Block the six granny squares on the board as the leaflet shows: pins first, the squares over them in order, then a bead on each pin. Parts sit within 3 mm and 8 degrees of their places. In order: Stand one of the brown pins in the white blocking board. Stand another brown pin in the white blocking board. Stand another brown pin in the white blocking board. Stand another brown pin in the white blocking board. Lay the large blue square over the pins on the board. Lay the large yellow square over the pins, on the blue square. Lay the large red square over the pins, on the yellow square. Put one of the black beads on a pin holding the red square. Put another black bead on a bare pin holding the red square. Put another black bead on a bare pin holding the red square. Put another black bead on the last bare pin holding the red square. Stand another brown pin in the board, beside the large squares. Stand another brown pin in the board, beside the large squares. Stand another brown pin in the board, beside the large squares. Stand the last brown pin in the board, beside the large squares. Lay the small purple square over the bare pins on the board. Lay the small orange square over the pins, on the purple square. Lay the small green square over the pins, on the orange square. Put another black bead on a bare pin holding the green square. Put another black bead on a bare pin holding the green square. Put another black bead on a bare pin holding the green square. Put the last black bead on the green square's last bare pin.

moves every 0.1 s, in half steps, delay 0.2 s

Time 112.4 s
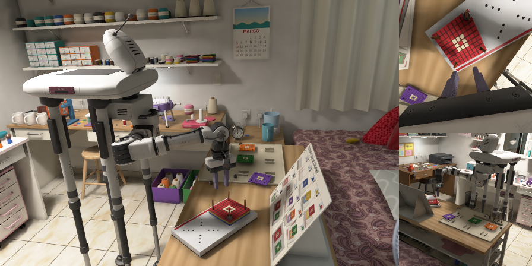C520 R515653518500600500408500461034e426607508

R482512610500516500500e508490501
R482516610501516498500e513492501
R482520608503516499500e522494500
R484528604503516499500
R485544596502514501500
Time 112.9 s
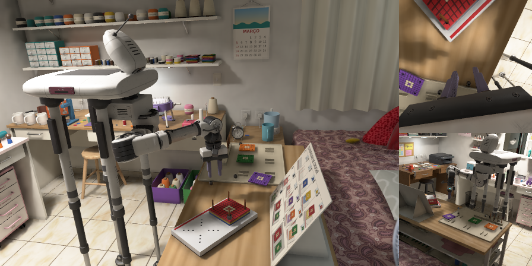C520 R510655546501600499403501475034e426604509

R486554583502512501500
R490556554502508501500
R495548528
R498528510e505510498
Re498498499
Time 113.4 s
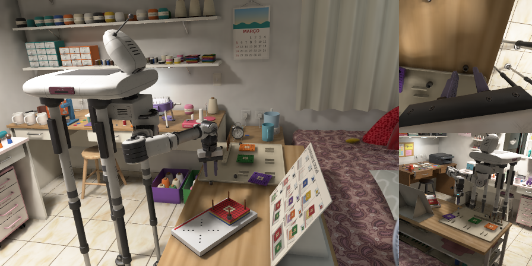C520 R506667566500600500401500486034e436606508

hold
hold
hold
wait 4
R501508503500510500500
R503518503500518500500
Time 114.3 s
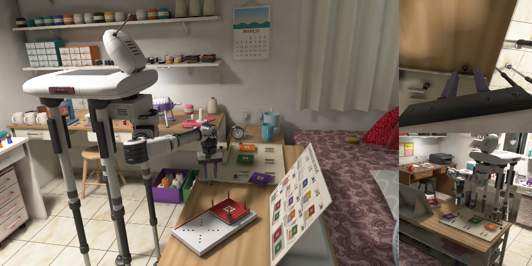C520 R506670567500600500401500486034e436607508

R503526503500522500500
R501530503500524500500
R501532503500516500500
R499530502
R500520500
